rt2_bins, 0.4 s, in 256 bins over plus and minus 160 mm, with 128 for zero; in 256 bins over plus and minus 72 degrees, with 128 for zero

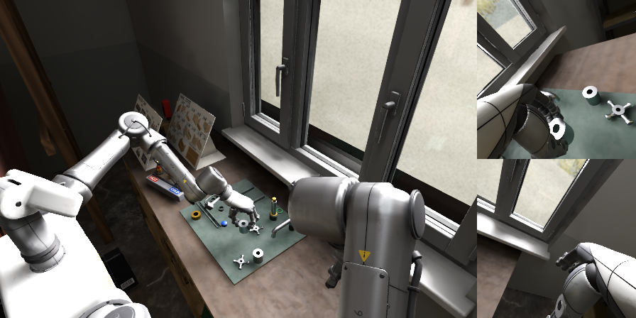R 454 -482 1223, 0 1 -100, 88 -48 0, 104, tips 9 -10 133, 25 112 135, 7 113 135, -11 113 131. L 603 -16 866, 0 0 -100, -65 76 0, 30, tips 15 -26 134, 26 -72 135, 7 -73 135, -11 -47 60. Base. Camera 101 -566 1690, 55 61 -57, 71 -70 -5

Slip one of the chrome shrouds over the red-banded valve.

0 128 128 128 128 128 128 0 128 128 128 128 128 128 128 128 128 128 128 128 113 198 139 128 127 145 217 128 128 128 128 128 128 128 128 128 128 128 128 128 128 128
